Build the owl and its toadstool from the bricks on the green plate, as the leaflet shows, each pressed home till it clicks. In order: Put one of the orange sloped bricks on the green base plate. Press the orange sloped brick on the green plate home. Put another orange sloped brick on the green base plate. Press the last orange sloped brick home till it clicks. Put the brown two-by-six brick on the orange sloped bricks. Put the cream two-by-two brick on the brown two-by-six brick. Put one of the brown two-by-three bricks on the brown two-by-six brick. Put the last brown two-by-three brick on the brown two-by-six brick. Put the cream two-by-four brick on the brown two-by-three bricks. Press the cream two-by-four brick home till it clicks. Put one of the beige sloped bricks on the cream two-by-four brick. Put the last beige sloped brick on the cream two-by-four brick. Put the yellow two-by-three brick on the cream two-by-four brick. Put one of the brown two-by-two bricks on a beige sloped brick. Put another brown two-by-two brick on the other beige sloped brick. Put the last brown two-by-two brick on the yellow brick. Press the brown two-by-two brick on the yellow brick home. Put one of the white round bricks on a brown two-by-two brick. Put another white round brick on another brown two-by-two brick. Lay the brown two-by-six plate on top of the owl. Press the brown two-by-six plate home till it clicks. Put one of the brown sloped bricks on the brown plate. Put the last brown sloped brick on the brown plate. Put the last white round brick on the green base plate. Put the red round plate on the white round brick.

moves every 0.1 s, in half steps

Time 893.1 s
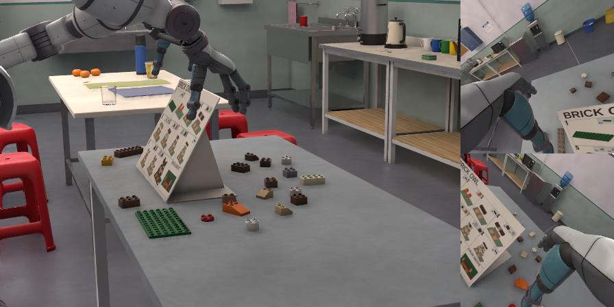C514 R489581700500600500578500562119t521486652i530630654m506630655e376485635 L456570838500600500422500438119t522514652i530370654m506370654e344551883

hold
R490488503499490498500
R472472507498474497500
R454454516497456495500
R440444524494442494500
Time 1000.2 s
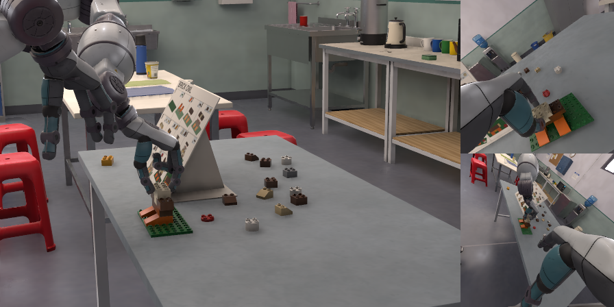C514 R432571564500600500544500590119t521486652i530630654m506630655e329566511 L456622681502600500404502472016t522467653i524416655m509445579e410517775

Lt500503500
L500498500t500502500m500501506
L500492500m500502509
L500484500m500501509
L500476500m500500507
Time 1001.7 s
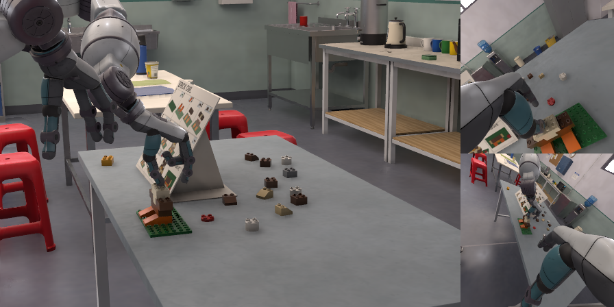C514 R432571564500600500544500590119t521486652i530630654m506630655e329566511 L463617683506600502404507472021t521470653i522412655m508446593e410514775

L498544501t501502501e505528492
L502544503
Lt503505503
Lt504507503
Lt504508504
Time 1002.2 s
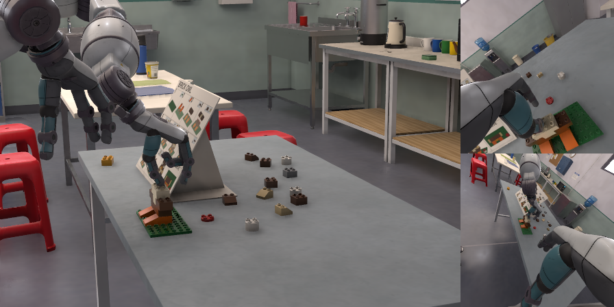C514 R431571564500600500544500590119t521486652i530630654m506630655e329566511 L462618682504600500404504472018t519467652i522412655m508446593e410514775

L503540505t505509503
L506530506
L509514507t506510503
L512498505t505510503
L511480503501498495500t504509502i500499500e500484496
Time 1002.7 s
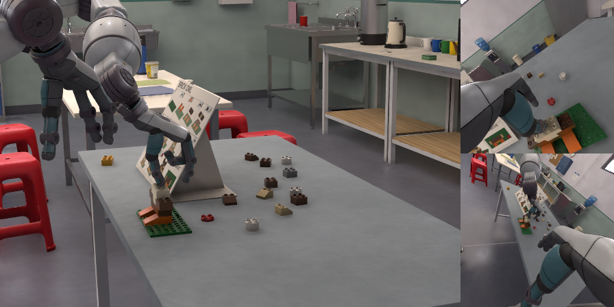C514 R432571564500600500544500590119t521486652i530630654m506630655e329566511 L464617683504600501404504472024t522474655i522412655m508446593e409514776

L505456501498492501500t503509500i500497500e497470499
L503434501495484508500t500502499e495460503
L500418500494470506500t497497498e498460497
L500404500494456501500t497495499e500456488
L500400500495446499500e504458479
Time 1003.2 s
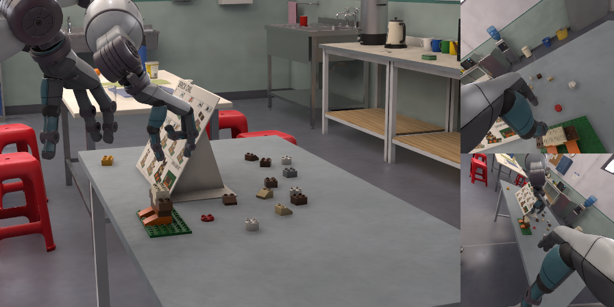C514 R432571564500600500544500590119t521486652i530630654m506630655e329566511 L464599683502600497412500452029t523477654i522410655m508445593e409504776

L500398500494442497500e505456474
L499398498495440496500e509460467
L499394498497440495500e508458465
L497402499497442495500e508464463
L499412498498448497500e503444459
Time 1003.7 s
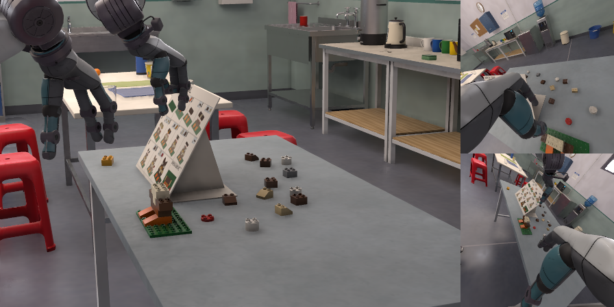C514 R432571564500600500544500590119t521486652i530630654m506630655e329566511 L464572683509599494449500414028t522475654i522410655m508445593e410494769

L500430500499458498500e498430457
L502442499501468497500e492426463
L500470500501482497500e495456475
hold
hold
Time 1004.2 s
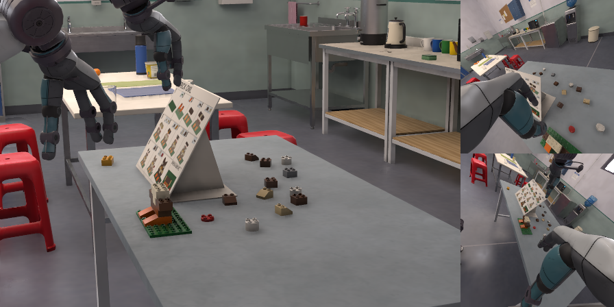C514 R432571564500600500544500590119t521486652i530630654m506630655e329566511 L464560683513599496470500404028t522475654i522410655m508445593e409481762

L501502502
hold
hold
B500498500
B500493500
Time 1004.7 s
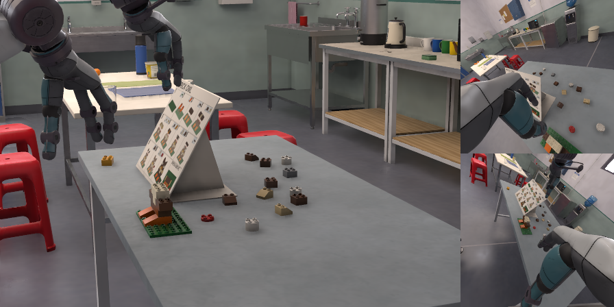C514 R432571564500600500544500590119t521486652i530630654m506630655e329566510 L464560683513599496470500405028t522475654i522410655m508445593e409481761

B500487500
B500480500
B499473500
B499468500
L500500496 B499466500
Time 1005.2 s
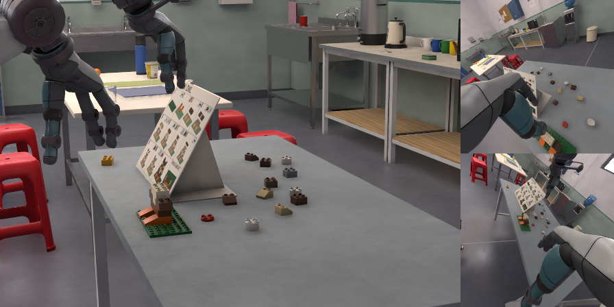C514 R435571553500600500544500590119t521486652i530630654m506630655e332566499 L467560672513599496470500405028t522475654i522410655m508445593e412481751

B500466500
B500468500
B500470500
B499474500
B499480500
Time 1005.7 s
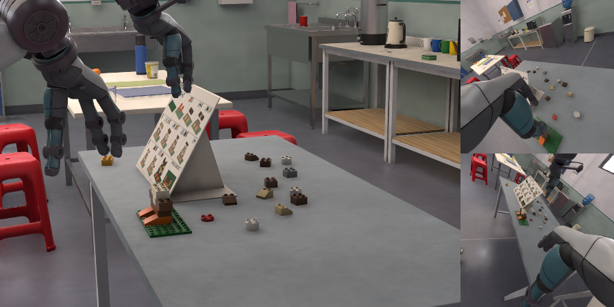C514 R440571537500600500544500590119t521486652i530630654m506630655e336566483 L472560656513599496470500405028t522475654i522410655m508445593e416481734

B500487500
B500494500
hold
hold
hold
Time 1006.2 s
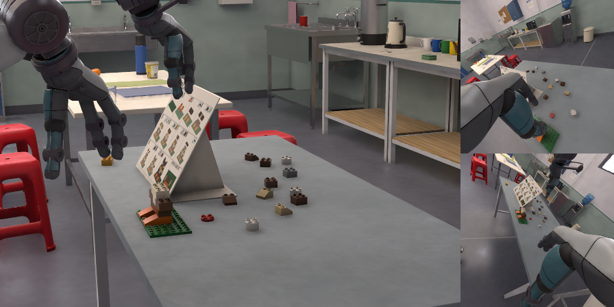C514 R440571534500600500544500590119t521486652i530630654m506630655e337566480 L472560653513599496470500405028t522475654i522410655m508445593e417481731

hold
hold
hold
hold
hold
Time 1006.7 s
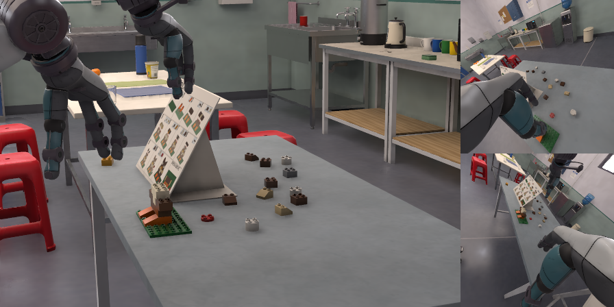C514 R440571533500600500544500590119t521486652i530630654m506630655e337566480 L472560652513599496470500405028t522475654i522410655m508445593e417481731

L512520521499494498500
L529542541499488498500
L544564562499484498500
L551574575500480496500e501542530
L556582583500478496500e502546527
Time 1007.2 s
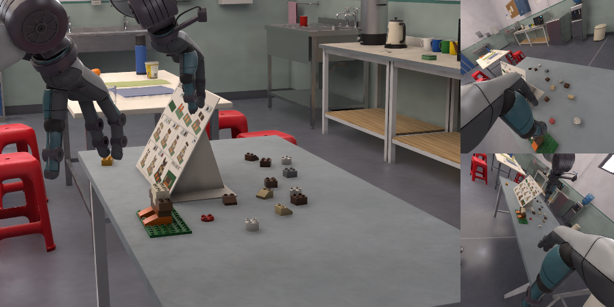C514 R440571533500600500544500590119t521486652i530630654m506630655e337566480 L480572665515599497481500402028t522475654i522410655m508445593e418489736

L559580584500476496500e503550524
L559578584499474494500e503554521
L559578584500474493500e503554517
L560578586501472495500e505556509
L560580586501468495500e507558500
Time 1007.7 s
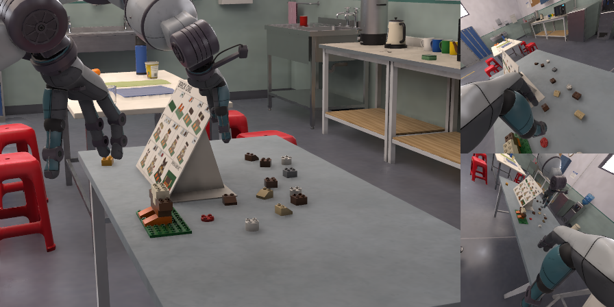C514 R440571533500600500544500590119t521486652i530630654m506630655e337566480 L496593687519598501505500400028t522475654i522410655m508445593e419503741

L553582582500464493500e510562494
L548584581502460492500e511568487
L542584580503458494500e511572480
L539584579501456495500e513572471
L535586572501456495500
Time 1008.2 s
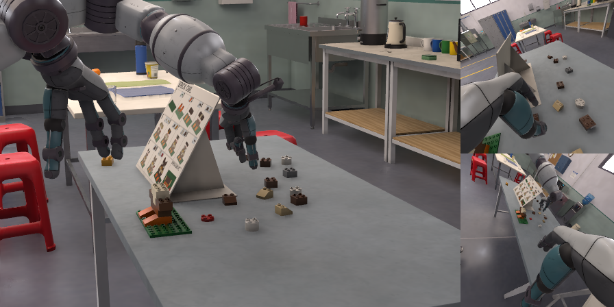C514 R440571533500600500544500590119t521486652i530630654m506630655e337566480 L509615710521597509541500409028t522475654i522410655m508445593e421521737

L532580567502458496500
L524564553502464496500
L516548539502472496500
L509526520502486496500
hold
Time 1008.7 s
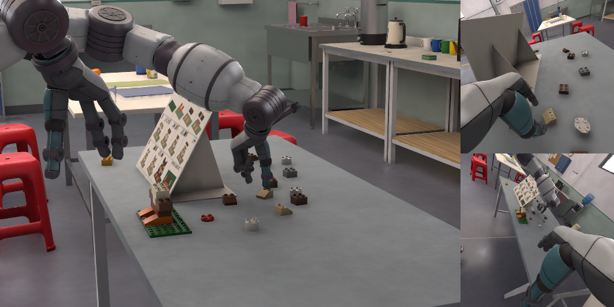C514 R440571533500600500544500590119t521486652i530630654m506630655e337566480 L514631723519597516565500424028t522475654i522410655m508445593e423537727

L502498499502500499500
hold
hold
hold
hold
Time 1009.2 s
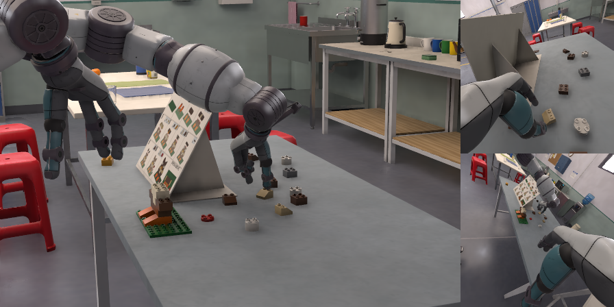C514 R440571533500600500544500590119t521486652i530630654m506630655e337566480 L514631723520597517565500424028t522475654i522410655m508445593e423537727

L511514507
L524526514t499497500i500503500
L528532516t499496499i500504499
L524526514t500489498i501510498m500500497
L512520509t500498500i500502500m501500500
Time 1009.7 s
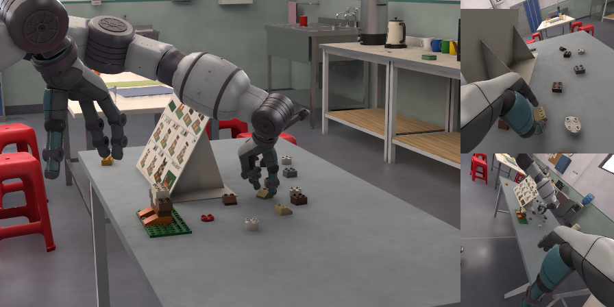C514 R440571533500600500544500590119t521486652i530630654m506630655e337566480 L519636726519597517565500424020t521470653i523415654m508445592e424543719

L503514501t500494499i500505499m500500499
L500506500t501485497i502514497m500500497
L500504500t502473492i504526492
Lt503473491i505527491m500500496
Lt503472491i505527491m500500496
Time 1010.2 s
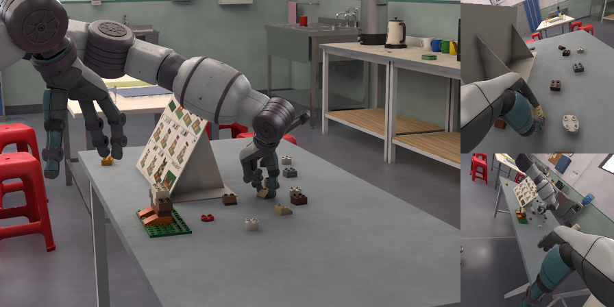C514 R440571533500600500544500590119t521486652i530630654m506630655e337566480 L520638726520597517565500424012t522465652i524419654m509445588e424545717

Lm500500496
L501500502m500500496
L501488502m500500496
L499474498e501472518
L492454491500508500500t504473491i502526491m500500497e498448543
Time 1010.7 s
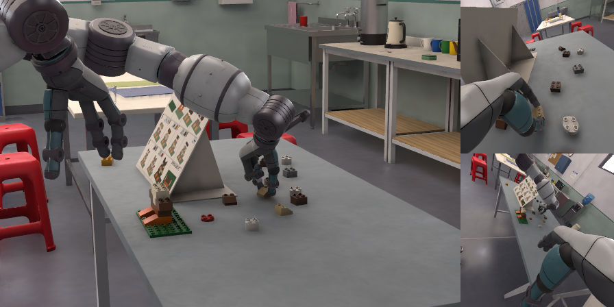C514 R440571533500600500544500590119t521486652i530630654m506630655e337566480 L520637726520597517565500424012t521465652i525420654m509445582e425542719

L479444480500520500500
L466444466500534500500t505474492i503525492m500499498
L454456457498544501500
L446460448498552501500t504476492i504523492e475430580
L438462441498560501500t503478493i503522493e469426578
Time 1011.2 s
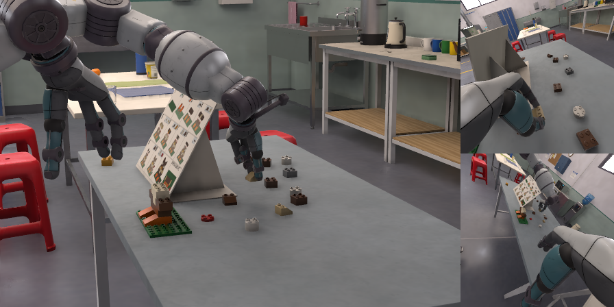C514 R440571533500600500544500590119t521486652i530630654m506630655e337566480 L512624718524596511542500409013t522465653i524419654m509444579e420525739

L430468437499568503500t503480494i503520494e466432573
L424474438499574503500i503519494e463440571
L423474443498576501500e453468581
L420478450498578501500t503481494e445482588
L416484459499578503500e441476586
